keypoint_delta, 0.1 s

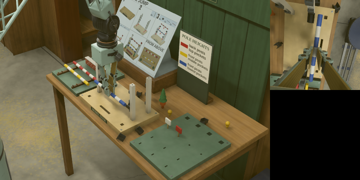R -124 1027 1512, 0 100 0, -80 0 -60, 14. Camera 1938, 0 56 83, 100 1 0

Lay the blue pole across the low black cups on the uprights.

R502500501490501493511501509
